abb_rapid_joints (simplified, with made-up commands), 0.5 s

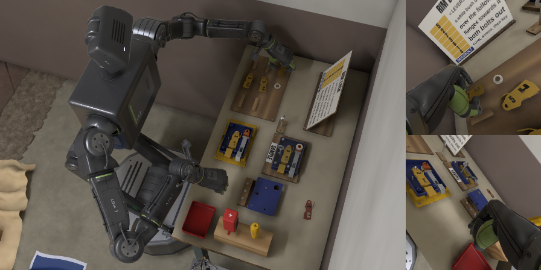R joints 50 49 -77 132 28 -73 59, 375 -105 91, 0 -1 -100, 91 41 -1, 0, tips 21 44 80, 18 47 124, 6 44 74, -10 40 66, -22 39 60. L joints -1 45 10 92 49 -59 -7, 454 474 29, 2 1 -100, -100 1 -2, 20, tips 17 -22 107, 17 -71 108, 7 -44 74, -9 -40 66, -22 -39 60. Torso joints 442. Base. Camera 669 -725 1755, -22 42 -88, 94 33 -7
T_ROB_R: MoveAbsJ [49.9,48.9,-77.1,132.1,27.8,-73.1,58.9], v10, fine, tool0;
T_ROB_R: g_MoveTo 0.0;
T_ROB_R: Set_thumb [21.2,44.3,80.5];
T_ROB_R: Set_index [17.8,46.6,124.1];
T_ROB_R: Set_middle [6.0,43.8,74.4];
T_ROB_R: Set_ring [-9.9,40.1,66.5];
T_ROB_R: Set_little [-22.1,38.6,59.6];
T_ROB_L: MoveAbsJ [-1.2,45.1,10.0,92.2,49.2,-59.4,-7.4], v10, fine, tool0;
T_ROB_L: g_MoveTo 19.7;
T_ROB_L: Set_thumb [16.6,-22.5,106.7];
T_ROB_L: Set_index [16.7,-70.6,108.1];
T_ROB_L: Set_middle [6.5,-43.7,74.4];
T_ROB_L: Set_ring [-9.4,-40.2,66.0];
T_ROB_L: Set_little [-21.5,-39.3,59.5];
Set_torso [442.2];
Set_base [0.0,0.0,0.0];

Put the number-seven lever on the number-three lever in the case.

T_ROB_R: Set_thumb [21.1,44.5,80.5];
T_ROB_R: Set_index [17.6,47.6,125.0];
T_ROB_R: Set_middle [6.0,43.8,74.3];
T_ROB_R: Set_ring [-10.0,40.2,66.6];
T_ROB_R: Set_little [-21.8,38.8,59.6];
T_ROB_L: MoveAbsJ [-1.4,45.0,10.0,92.8,48.7,-59.5,-6.8], v10, fine, tool0;
T_ROB_L: g_MoveTo 19.8;
T_ROB_L: Set_thumb [17.1,-22.1,107.1];
T_ROB_L: Set_index [16.6,-70.5,108.1];
T_ROB_L: Set_middle [6.5,-43.8,74.5];
T_ROB_L: Set_little [-21.4,-39.4,59.5];
Set_base [0.2,-0.1,0.0];
